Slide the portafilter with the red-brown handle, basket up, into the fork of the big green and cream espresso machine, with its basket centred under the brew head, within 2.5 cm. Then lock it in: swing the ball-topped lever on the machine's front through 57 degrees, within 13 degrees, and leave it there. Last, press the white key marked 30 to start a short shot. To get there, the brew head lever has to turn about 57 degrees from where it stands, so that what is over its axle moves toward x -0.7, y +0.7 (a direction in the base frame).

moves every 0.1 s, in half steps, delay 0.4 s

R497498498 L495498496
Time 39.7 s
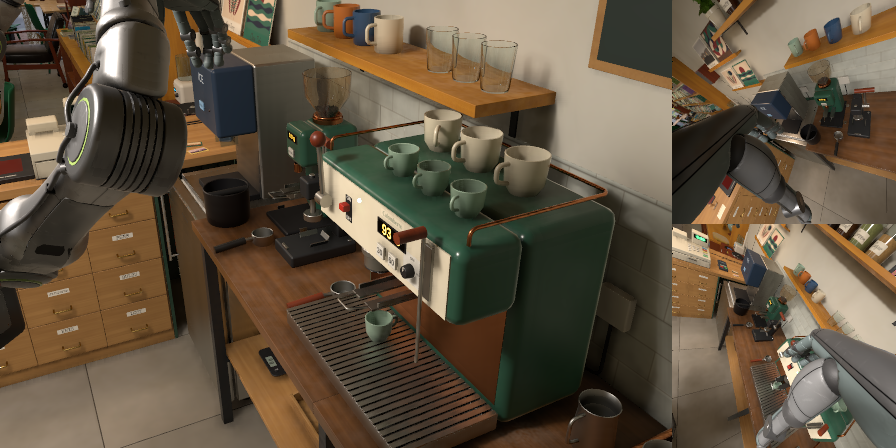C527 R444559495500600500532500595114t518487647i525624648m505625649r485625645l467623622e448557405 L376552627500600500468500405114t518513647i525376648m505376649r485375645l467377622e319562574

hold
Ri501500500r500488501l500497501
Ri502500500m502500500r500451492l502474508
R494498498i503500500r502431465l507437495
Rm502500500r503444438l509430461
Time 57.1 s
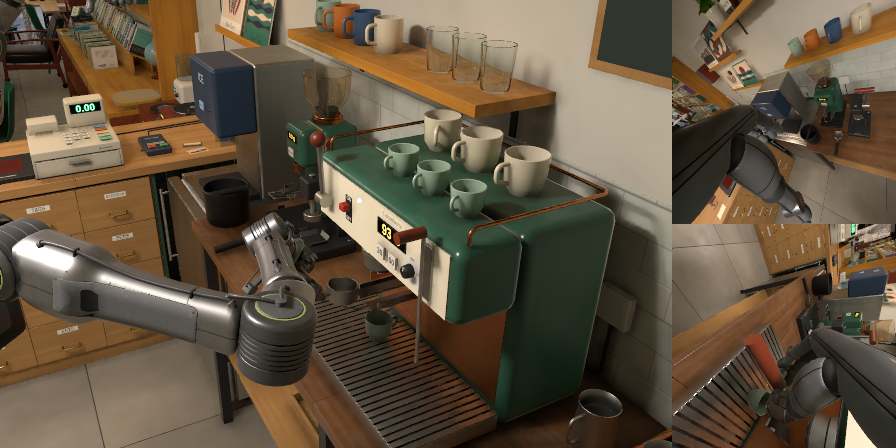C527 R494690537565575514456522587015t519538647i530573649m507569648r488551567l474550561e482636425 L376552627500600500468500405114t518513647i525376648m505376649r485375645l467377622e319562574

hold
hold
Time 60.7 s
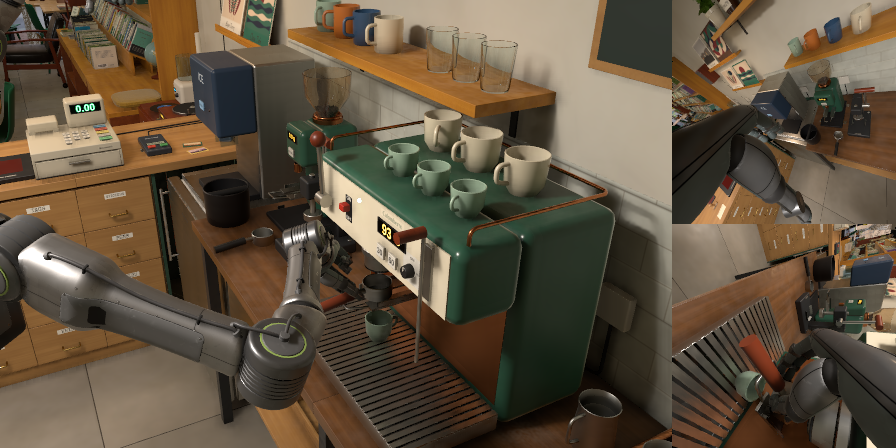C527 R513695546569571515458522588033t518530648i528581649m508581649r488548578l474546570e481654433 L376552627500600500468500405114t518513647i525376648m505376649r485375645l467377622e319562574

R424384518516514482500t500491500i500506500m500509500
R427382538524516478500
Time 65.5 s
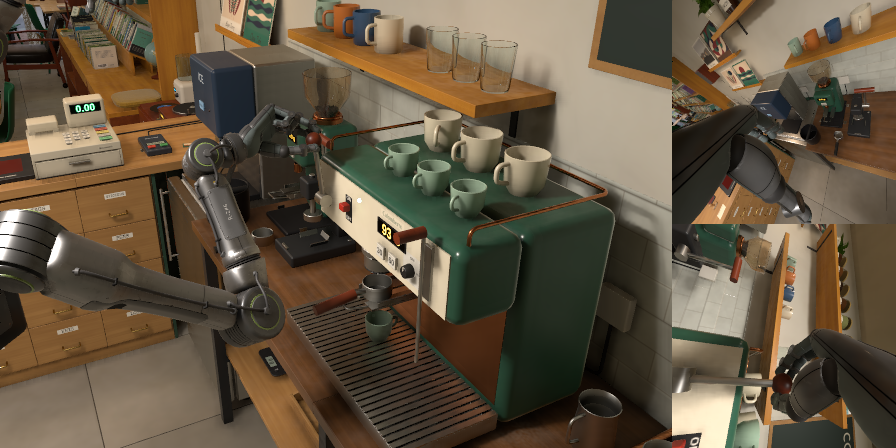C527 R491617574599513503503457590025t518534648i528577649m507577649r488551567l474549561e460682499 L376552627500600500468500405114t518513647i525376648m505376649r485375645l467377622e319562574

R456528479518502463500m500494497
R457530480518502463500t502517495m500494498
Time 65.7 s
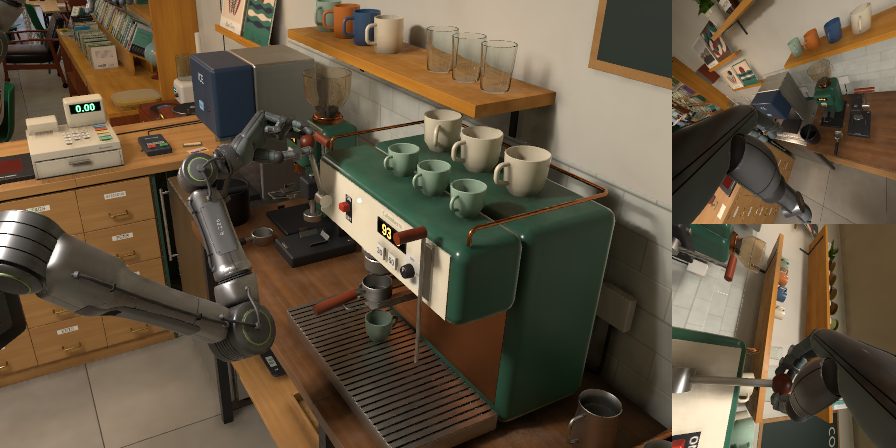C527 R488618572600504504498453588025t518534648i528577649m507577649r488551567l474550560e455689497 L376552627500600500468500405114t518513647i525376648m505376649r485375645l467377622e319562574

R457532480516500465500
R460534480516500465500t502518495
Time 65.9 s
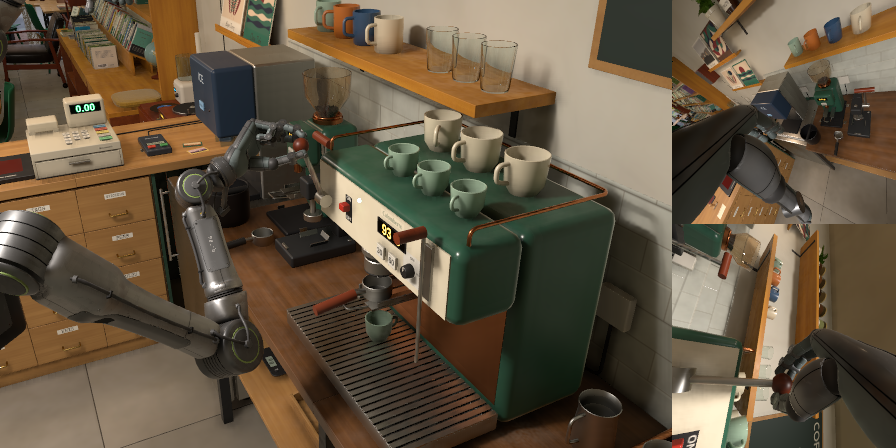C527 R484619571600493504493449586025t518534648i529577649m507577649r488551567l474550561e449697493 L376552627500600500468500405114t518513647i525376648m505376649r485375645l467377622e319562574

R463536482516500465500
R466536485515500466500
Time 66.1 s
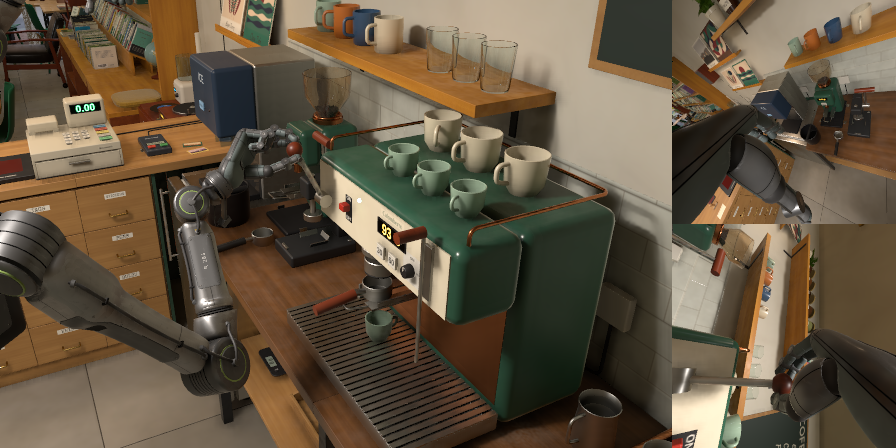C527 R481621569598483503488445583025t518534648i528577649m507577648r488551567l474550561e443704489 L376552627500600500468500405114t518513647i525376648m505376649r485375645l467377622e319562574

R471534486514500468500
R474534488513500470500
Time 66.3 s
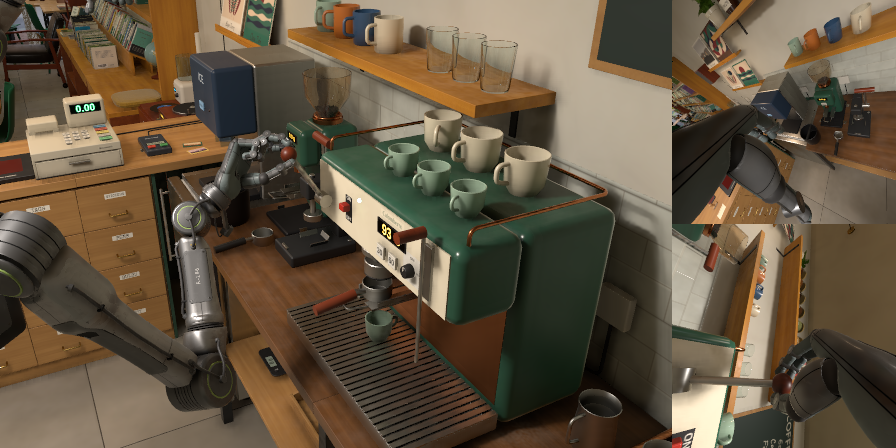C527 R478624567596473501483442580025t518534648i528577649m507577649r488551567l474550561e436710485 L376552627500600500468500405114t518513647i525376648m505376649r485375645l467377622e319562574

R476534489512500471500
R477534490513500472500
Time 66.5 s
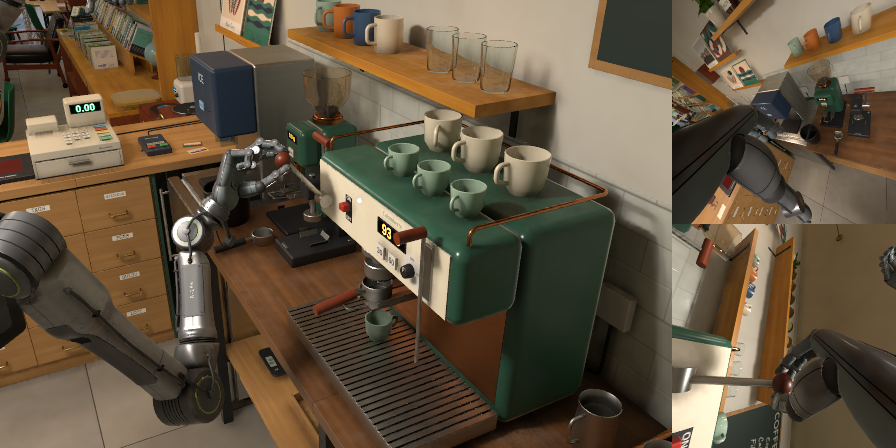C527 R475626566593464500477440577025t518534648i528577649m507577649r488551567l474550561e431714480 L376552627500600500468500405114t518513647i525376648m505376649r485375645l467377622e319562574

R480530493511500476500
R484522495509500482500t501513497i499492498m500495498
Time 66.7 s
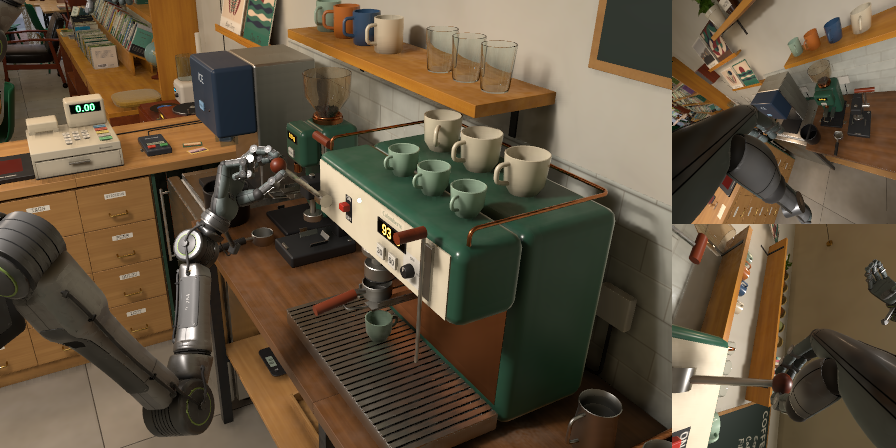C527 R472629565589455498471440574025t518534648i528577649m507577649r488551567l474550560e427717476 L376552627500600500468500405114t518513647i525376648m505376649r485375645l467377622e319562574

R490512497t500504499i500498499m500499499
R491504498502500494500t500499500i500501500m500501500
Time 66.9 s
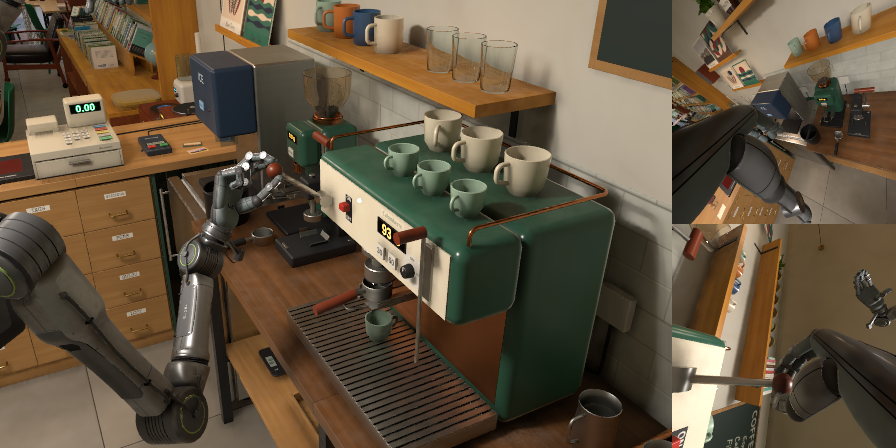C527 R471632564585448496466439572025t518534648i528577649m507577649r488551567l474550561e425718473 L376552627500600500468500405114t518513647i525376648m505376649r485375645l467377622e319562574

hold
Ri500501500m500501500
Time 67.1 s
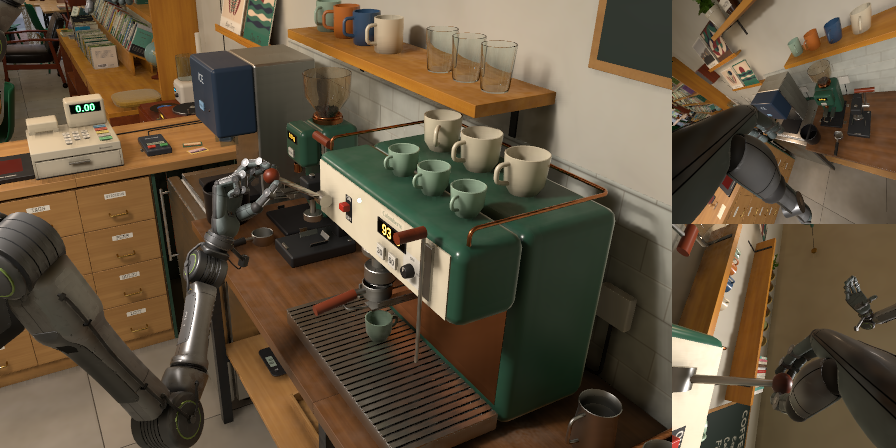C527 R469634563581442494462440570025t518534648i528577649m507577649r488551567l474550561e423719471 L376552627500600500468500405114t518513647i525376648m505376649r485375645l467377622e319562574

Rt500500499m500501500
R497496498t500498500i500503500m500503500
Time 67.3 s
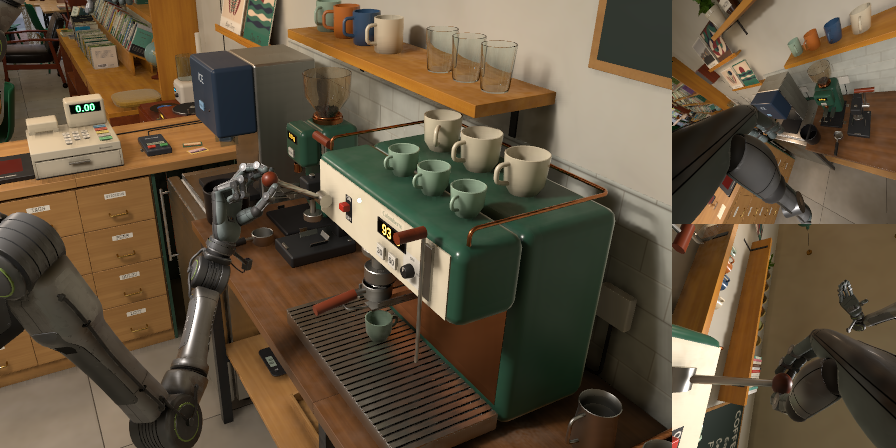C527 R468636563579439493459440569026t518533648i528577650m507577649r488551567l474550561e423719470 L376552627500600500468500405114t518513647i525376648m505376649r485375645l467377622e319562574

Rt500494500i500507500m500507500r500498503l500499502
Rt500491500i500509500m500508500r500499505l501498506
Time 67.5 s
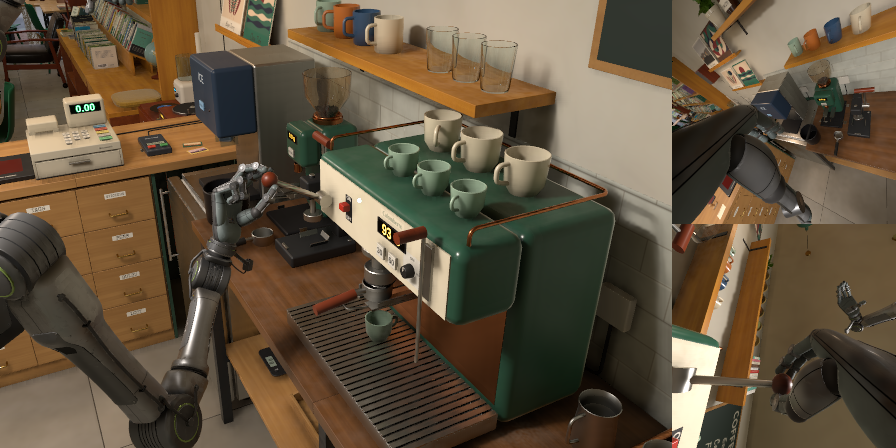C527 R468636563578438493459440569029t518532648i528579650m507578649r488551567l474550561e423720470 L376552627500600500468500405114t518513647i525376648m505376649r485375645l467377622e319562574

Rt500494500i500506500r500499504l500499505
Rr500499507l500499502
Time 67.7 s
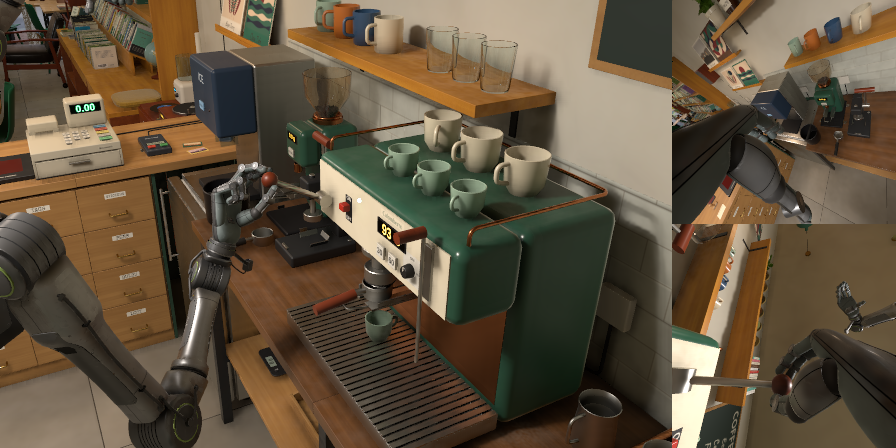C527 R468636563578438493459440569031t518531648i528579650m507579649r488551567l474550561e423720470 L376552627500600500468500405114t518513647i525376648m505376649r485375645l467377622e319562574

Rl500500502
R494498498m500502500r500499505
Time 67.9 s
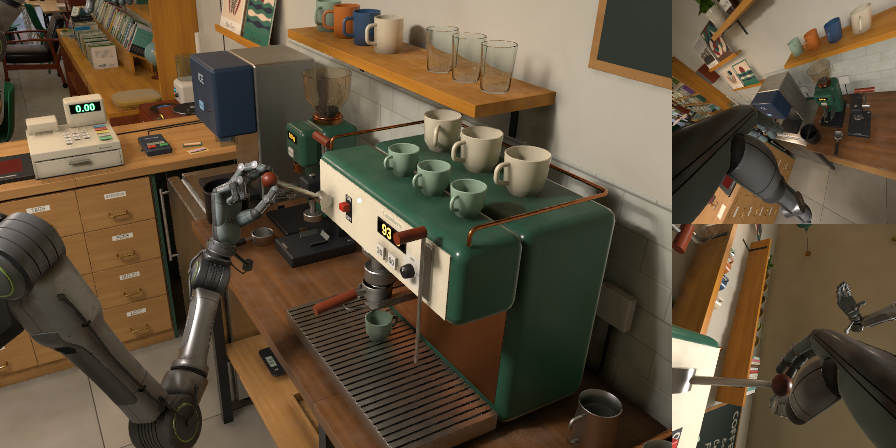C527 R468636563578438493459440569039t518527648i528584650m507584649r488549569l474549562e423720470 L376552627500600500468500405114t518513647i525376648m505376649r485375645l467377622e319562574

R486506499t500496500i500504499m500505500l501500502
R476514499l501500502
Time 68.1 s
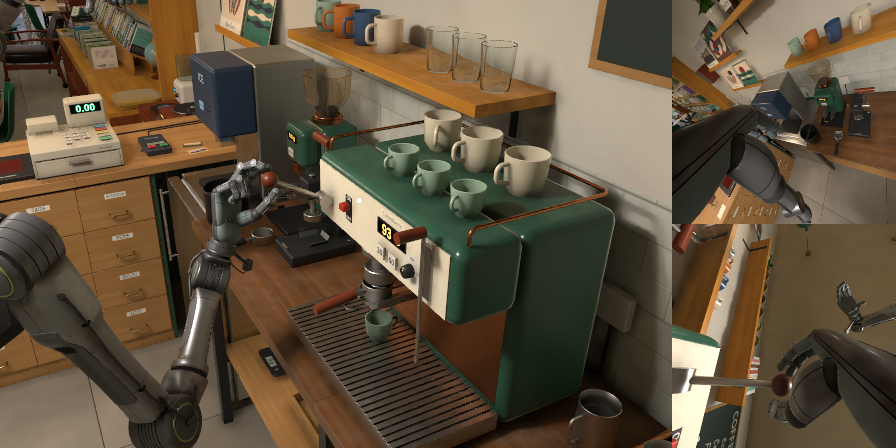C527 R468636563578438493459440569047t518523648i529588650m507587649r488549572l474548566e423720470 L376552627500600500468500405114t518513647i525376648m505376649r485375645l467377622e319562574

R464524501r500500501
R456528502i500501500l500500502
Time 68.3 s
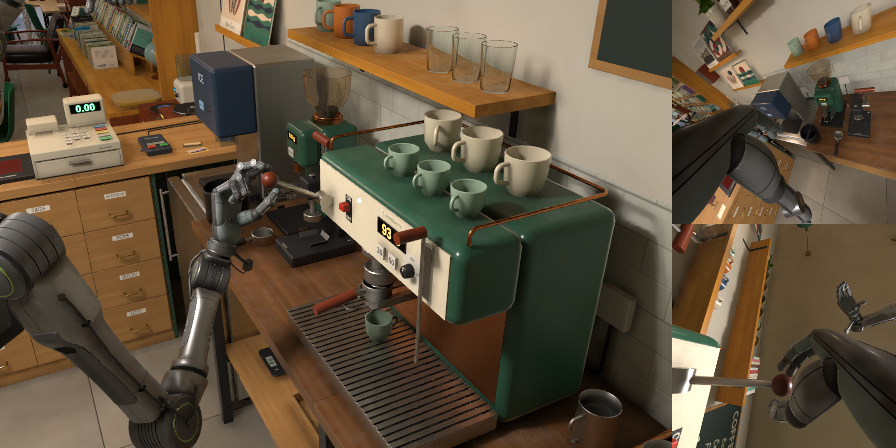C527 R468636563578438493459440569047t517523648i528588650m507588649r488548576l474548567e423720470 L376552627500600500468500405114t518513647i525376648m505376649r485375645l467377622e319562574

R458528503
R466522502
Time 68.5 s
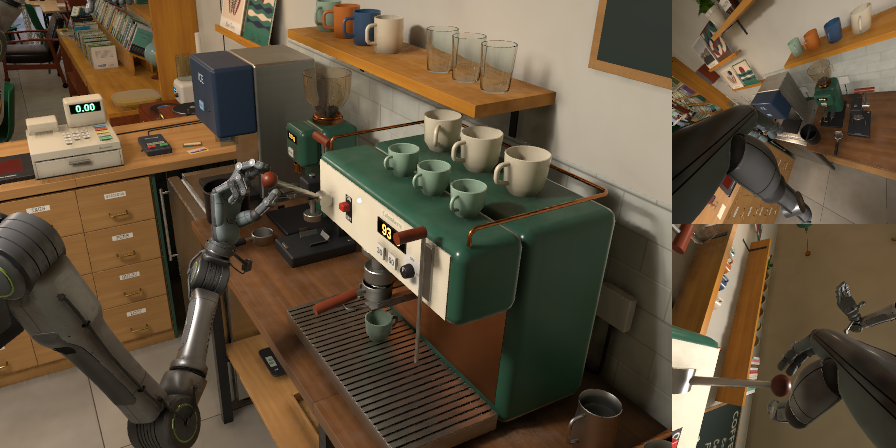C527 R467637563578438493459440569052t517521648i528590649m508591649r488548578l474547568e422720470 L376552627500600500468500405114t518513647i525376648m505376649r485375645l467377622e319562574

R478512499l501499501
hold
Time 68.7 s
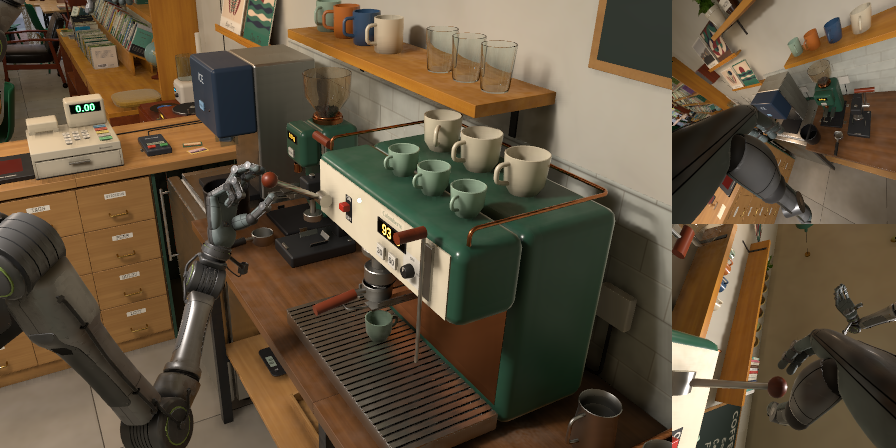C527 R464639563578438493459440569055t517519648i529592649m508593649r488548578l474548569e419721470 L376552627500600500468500405114t518513647i525376648m505376649r485375645l467377622e319562574

hold
hold
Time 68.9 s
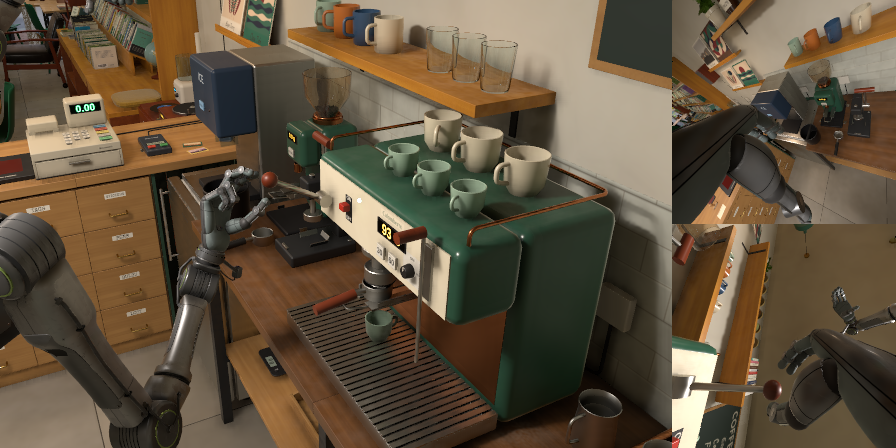C527 R461641563578438493459440569056t517519648i529592649m508593649r488548579l474547570e413723471 L376552627500600500468500405114t518513647i525376648m505376649r485375645l467377622e319562574

hold
hold
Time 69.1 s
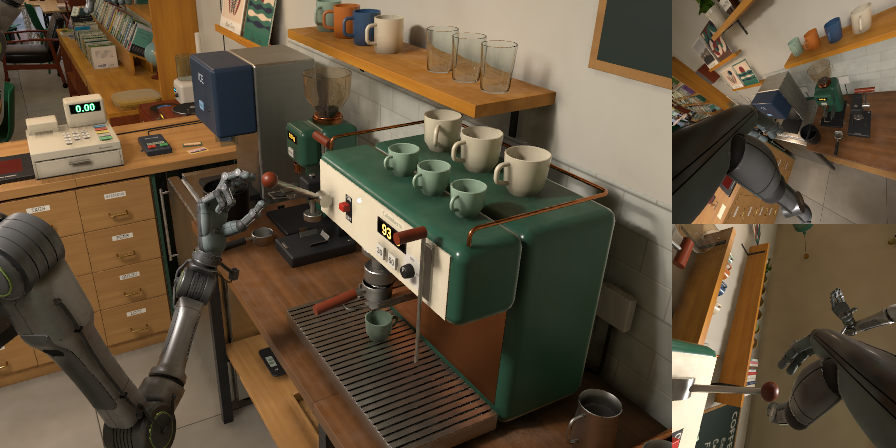C527 R459643563578438493459440569056t517519648i529592649m508593649r488548579l474547570e410724471 L376552627500600500468500405114t518513647i525376648m505376649r485375645l467377622e319562574

hold
hold
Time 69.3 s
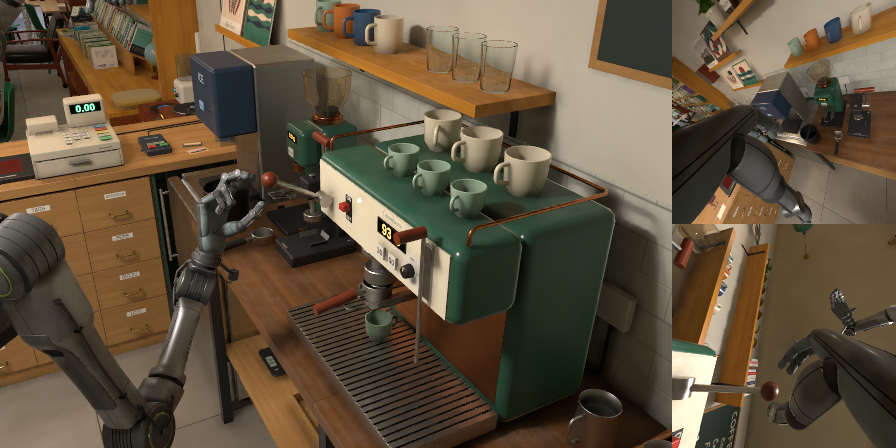C527 R459643563578438493459440569056t517519648i529592649m508593649r488548579l475547571e410724470 L376552627500600500468500405114t518513647i525376648m505376649r485375645l467377622e319562574

R496498499
hold
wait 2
